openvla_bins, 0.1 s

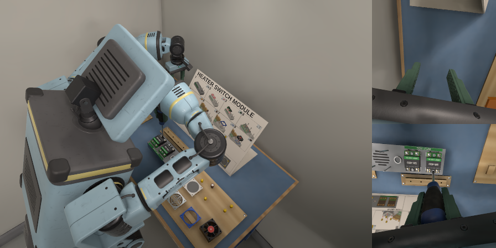R -102 -29 1036, 0 59 81, -83 -45 33, 29. L -47 -230 1300, -3 64 76, -85 38 -36, 51. Base. Camera 973, 4 -64 -76

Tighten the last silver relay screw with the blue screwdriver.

128 128 128 127 157 163 0 128 128 128 128 128 128 117 128 128 128
